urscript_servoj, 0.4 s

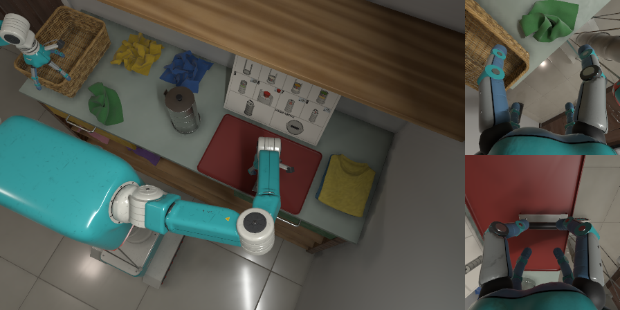R joints 43 102 -59 109 97 -68 -115, 354 -526 121, 1 -1 -100, -69 72 -1, 60, tips 0 -36 123, 36 0 123, 0 36 123, -36 0 123. L joints 65 77 -36 128 -74 106 -22, 339 298 275, -1 0 -100, 0 -100 0, 126, tips 0 73 123, 73 0 123, 0 -73 123, -73 0 123. Torso joints 452. Base. Camera -44 -583 1330, 31 14 -94, 40 -92 0
servoj([0.7523, 1.7804, -1.0353, 1.8950, 1.6874, -1.1903, -2.0031]) # right
rq_move(135) # right
set_thumb([0.000, -0.036, 0.123]) # right
set_index([0.036, 0.000, 0.123]) # right
set_middle([0.000, 0.036, 0.123]) # right
set_ring([-0.036, 0.000, 0.123]) # right
servoj([1.1264, 1.3380, -0.6347, 2.2350, -1.2896, 1.8481, -0.3778]) # left
rq_move(0) # left
set_thumb([0.000, 0.073, 0.123]) # left
set_index([0.073, 0.000, 0.123]) # left
set_middle([0.000, -0.073, 0.123]) # left
set_ring([-0.073, 0.000, 0.123]) # left
set_torso([0.452])
set_base([0.000, 0.000, 0.0000])

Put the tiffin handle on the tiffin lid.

servoj([0.7171, 1.7390, -1.0565, 1.8775, 1.6448, -1.1439, -1.9889]) # right
rq_move(134) # right
set_index([0.037, 0.000, 0.123]) # right
set_middle([0.000, 0.037, 0.123]) # right
